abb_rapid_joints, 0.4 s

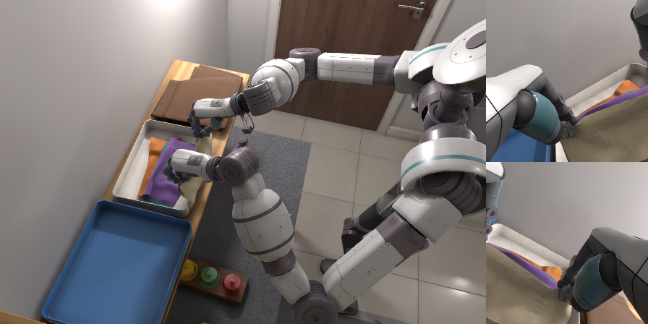R joints 73 19 -61 109 19 -94 66, 719 85 468, 33 6 -94, 94 0 33, 0, tips 20 44 153, 30 59 154, 8 58 153. L joints 47 40 -19 117 32 -83 33, 721 262 470, 34 -7 -94, -94 0 -34, 0, tips 19 -47 154, 30 -62 155, 6 -64 154. Torso joints 569. Base. Camera 420 898 1522, 10 -57 -82, -97 -23 4
T_ROB_R: MoveAbsJ [73.1,19.1,-60.7,108.8,19.4,-94.1,65.6], vmax, fine, tool0;
T_ROB_R: g_MoveTo 0.0;
T_ROB_R: Set_thumb [20.5,44.0,152.9];
T_ROB_R: Set_index [29.6,58.9,153.7];
T_ROB_R: Set_middle [7.6,57.5,152.8];
T_ROB_L: MoveAbsJ [46.8,40.0,-19.2,117.0,32.1,-83.3,33.2], vmax, fine, tool0;
T_ROB_L: g_MoveTo 0.0;
T_ROB_L: Set_thumb [19.2,-47.1,154.1];
T_ROB_L: Set_index [30.4,-61.8,154.7];
T_ROB_L: Set_middle [5.9,-63.6,154.3];
Set_torso [569.0];
Set_base [0.0,0.0,0.0];

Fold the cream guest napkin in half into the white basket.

T_ROB_R: MoveAbsJ [73.0,18.6,-60.7,103.6,20.3,-90.0,64.3], vmax, fine, tool0;
T_ROB_R: g_MoveTo 0.2;
T_ROB_R: Set_thumb [24.4,73.3,141.3];
T_ROB_R: Set_index [28.5,40.7,144.9];
T_ROB_R: Set_middle [7.2,50.5,148.6];
T_ROB_L: MoveAbsJ [48.3,38.2,-21.0,111.6,31.5,-81.1,31.3], vmax, fine, tool0;
T_ROB_L: Set_thumb [25.5,-82.1,139.3];
T_ROB_L: Set_index [28.0,-39.6,144.5];
T_ROB_L: Set_middle [6.6,-55.1,149.8];
Set_base [0.0,-0.1,0.0];
